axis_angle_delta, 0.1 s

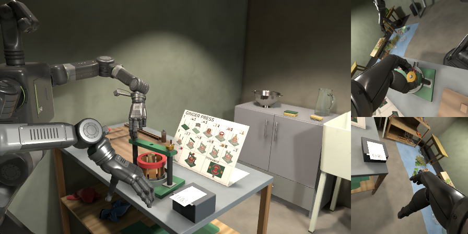R 401 -404 990, 0 0 -100, 99 -17 0, 96, tips 15 -12 123, 21 106 124, 4 106 125, -13 107 122, -28 104 102. L 413 87 1005, 0 0 -100, 11 99 0, 29, tips 21 -23 125, 24 -68 126, 6 -67 125, -10 -43 56, -22 -42 51. Base. Camera 435 -1117 1434, 13 95 -28, 99 -13 1

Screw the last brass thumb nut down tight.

right position: 0.0 0.0 0.0; thumb: 0.0 0.0 0.0
left position: 0.0 0.0 -0.1; rotation: 0.00 0.00 1.00 18.1; gripper: 3.3; thumb: -0.2 0.3 0.0; index: 0.0 -0.5 0.0; middle: 0.0 -0.4 0.0; ring: 0.0 0.1 0.2; little: 0.1 0.1 0.1
base: 0.0 0.0 0.0
